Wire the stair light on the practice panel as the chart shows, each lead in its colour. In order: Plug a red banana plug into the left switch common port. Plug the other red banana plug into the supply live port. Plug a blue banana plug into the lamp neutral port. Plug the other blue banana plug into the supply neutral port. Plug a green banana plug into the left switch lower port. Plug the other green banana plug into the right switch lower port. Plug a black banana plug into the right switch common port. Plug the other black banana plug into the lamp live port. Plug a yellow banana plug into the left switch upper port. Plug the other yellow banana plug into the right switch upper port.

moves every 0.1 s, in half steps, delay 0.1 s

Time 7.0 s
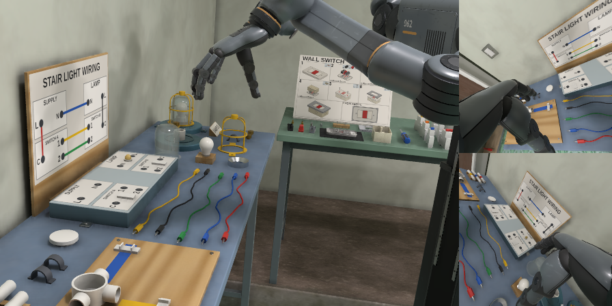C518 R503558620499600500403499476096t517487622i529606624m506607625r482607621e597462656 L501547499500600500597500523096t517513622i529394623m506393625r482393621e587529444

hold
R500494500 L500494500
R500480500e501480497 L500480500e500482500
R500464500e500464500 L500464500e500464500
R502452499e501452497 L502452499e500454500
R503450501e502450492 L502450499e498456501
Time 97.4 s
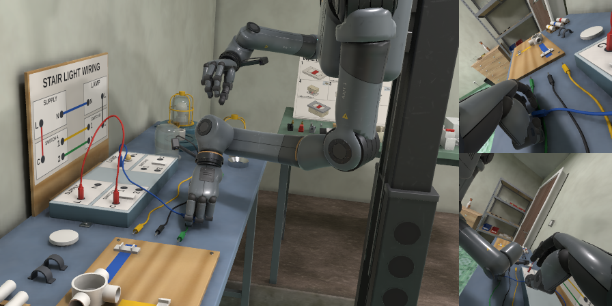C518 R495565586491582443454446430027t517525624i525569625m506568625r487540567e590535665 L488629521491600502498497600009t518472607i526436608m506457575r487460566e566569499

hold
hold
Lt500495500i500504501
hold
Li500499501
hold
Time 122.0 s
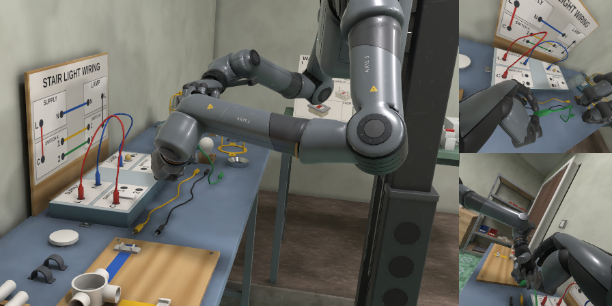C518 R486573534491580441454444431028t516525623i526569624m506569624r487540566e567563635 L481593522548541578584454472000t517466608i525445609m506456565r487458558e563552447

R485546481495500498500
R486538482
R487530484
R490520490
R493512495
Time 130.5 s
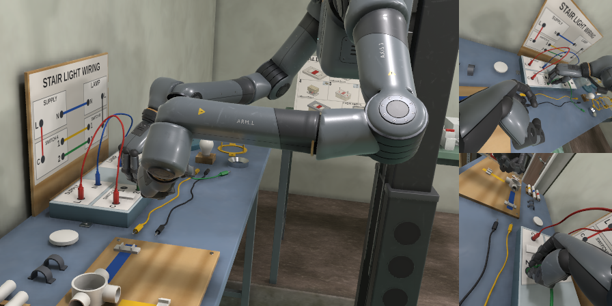C518 R451611543500600507437505423000t518538623i524554625m506551625r486543557e533557616 L480590489548541578584454472011t518473607i526434609m506456575r487460567e565544439

hold
hold
hold
R506516506t502526489i499486494m500487493
R504508503501502497500t500511495i500497497m500499497r500498504
R501502502t499494500i501511501m500513500r500498507
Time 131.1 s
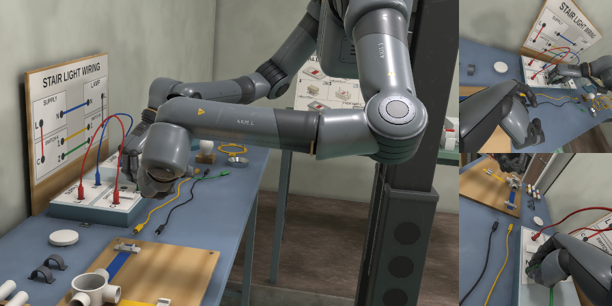C518 R451611543500600507437506423000t518538623i524555625m506552625r486543557e533557616 L480590489548541578584454472011t518473607i526434609m506456575r487460567e565544439

R500496500500500500500t499487501i501513501m500517501r500500507
R499492498t498485501i501513500m500516500r500500506
R499488498t499491501i501506499m500508500r500499504
R499470498t500497500i500501499m500502500
R500450500m500499500
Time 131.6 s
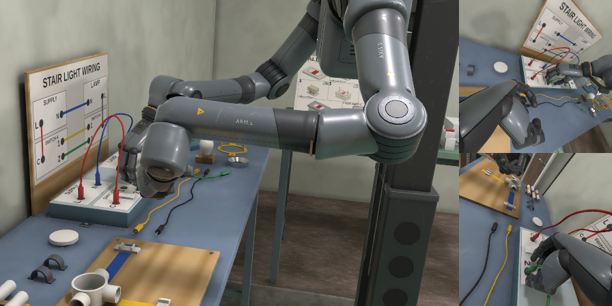C518 R451609543500600507437506423029t516524624i526570625m506570624r487541567e533557616 L479590489548541578584454472011t518473607i526434609m506456575r487460567e565544439

R504428498t500501500i500499500
R507414496
R511404492
R515398490
R515396490
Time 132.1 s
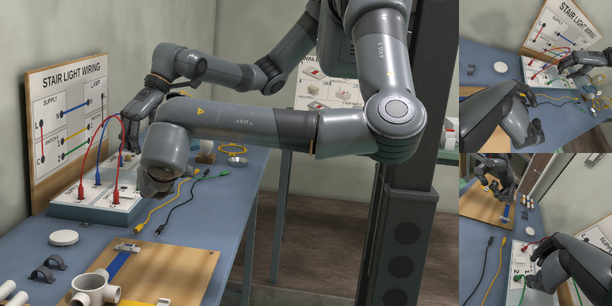C518 R453586541500600507436505423027t517525624i525568624m506569624r487540567e530555618 L480590489548541578584454472011t518473607i526434609m506456575r487460567e565544439

R514398488
R510418490
R508442494
R504470498
hold
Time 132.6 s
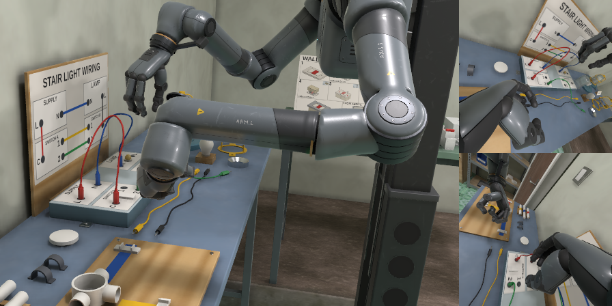C518 R456564539500600507436505423027t517525624i525568624m506569624r487540567e524550617 L480590489548541578584454472011t518473607i526434609m506456575r487460567e565544439

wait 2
R500500500
Rt500499500i500502501m500499500
Rt500491501i501511502m500492496
Rt500478502i502524502m500479478
Rt500469499i503529499m500479464
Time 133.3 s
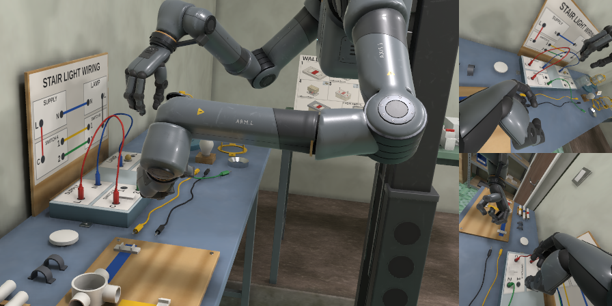C518 R456564539500600507436505423034t517520625i526576626m506563621r487540567e524550617 L480590489548541578584454472011t518473607i526434609m506456575r487460567e565544439

Rt500472497i502524497m500488462
Rm500496475
Rm500499489
Rm500499495
hold
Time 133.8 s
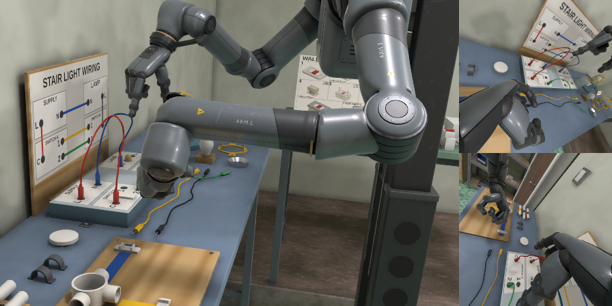C518 R456564539500600507436505423071t516488622i529605624m506544577r487540567e524550617 L480590489548541578584454472011t518473607i526434609m506456575r487460567e565544439

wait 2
Lt500501502i500498503m500500502
Lt499509510i501488511m500498515
Lt499523516i502473515m500484536
Lt500531512i503469510m500452544
Lt500529503i502477502m500442530
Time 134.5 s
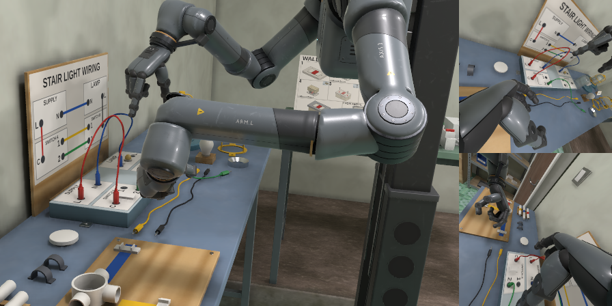C518 R456564539500600507436505423071t516487622i529605624m506544575r487540567e524550617 L480590489548541578584454472043t516489621i527413624m506448604r487460567e565544439

Lt500517499m500460511
Lt500508499i501494499m500479501
hold
hold
hold
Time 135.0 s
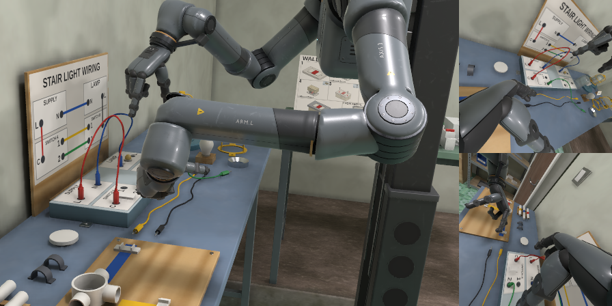C518 R456564539500600507436505423071t516487622i529605624m506544575r487540567e524550617 L480590489548541578584454472096t517512622i529395624m506394625r487460567e565544439

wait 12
R504500507500504500500t500512502i499491501 L501498506500502504500t500489502i499505501m500505500
R510502515498510501500t500517500i498485501 L503494514501506511500t500483502i499511501m500511500
R520502528498520501500t501516496i499486498 L504488525502510517500t500485501i499510500m500511500
R528502539498530501500t500513490i499488492 L507482535502514524500t500490500i499507499m500511500
R532504547496536500500t500512486i499488485 L509478543502516529500t500490500i499507499m500511500
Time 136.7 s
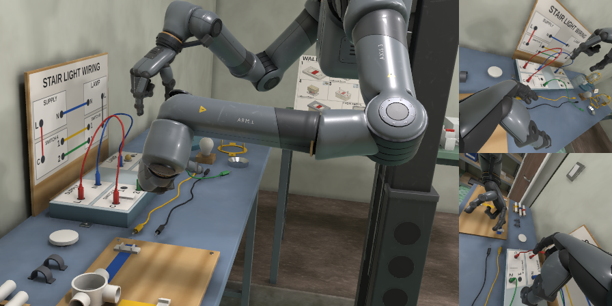C518 R459565543501600506428504430044t517506620i527588623m506544575r487540567e527552619 L480589493548545576587463467073t517496624i528408625m506404625r487460567e566545440

R533506548496536500500t500511489i499489487 L508478545501518531500t500487500i499510500m500512500
R533504548498536501500t500510494i499490493 L507478544502520533500t500488500i499511500m500512500
R532506547500538500500t500509498i499490498 L507480544504518532500t500491500i499511500m500512500
R532506547497538499500t500507500i499494500 L508480545504518532500t500492500i499511500m500512500
R533504548497536499500t501505499i500495498m500500499r500500499 L507480544503518530500t500499499i500502499m500502499
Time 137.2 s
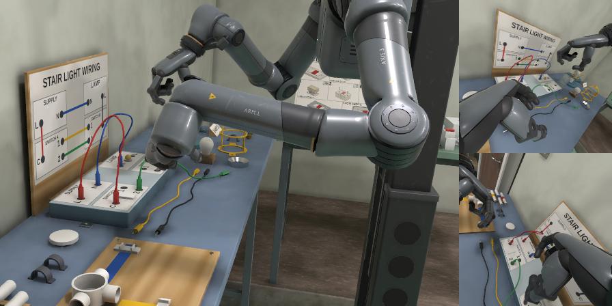C518 R468566556501600502409502459018t517522608i526570609m506544575r487540567e541559624 L482583505545557568587490451040t517480624i526423625m506423625r487460567e568548442

R533504548498536501500t500497500i500498500m500499500 L507478544503518530500t501485496i499508498m500508497r500500498
R533506548498536501500t500499500i500496500 L508478545503518530500t500497500i500505500m500505500r500500501
R533506548497538499500t500501500m500500501 L510478544503518530500t501491498i500506499m500506499r500500499
R533506548497538499500t500504500r500500501 L509480543504518532500t499505501i500499501m500499501r500500501
R533512548498536501500i500499500 L507480544504518532500t500498500i500502500m500502500
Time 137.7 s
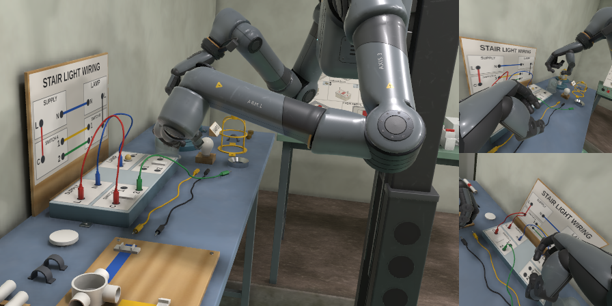C518 R477567569501600498400501494013t517525608i526565609m506544575r487540566e555563627 L484578517538568562576515437021t517470622i525432624m506432623r487460566e568550445

R532520547498536501500t501509497i499491496m500500498r500500498 L507478544501518531500t501487497i499507499m500507498r500500498
R533530548497538499500t500501500i500500501m500500499r500500499 L510478544501520531500t500503501i500501500m500500501r500500501
R533536548497538499500t500502500i500499500 L510480544504520532500r500500501
R533540548498536501500t499498501i500505502m500500501r500500501 L509480543504518532500i500496501
R533540548498536501500r500500501 L509480543503518530500
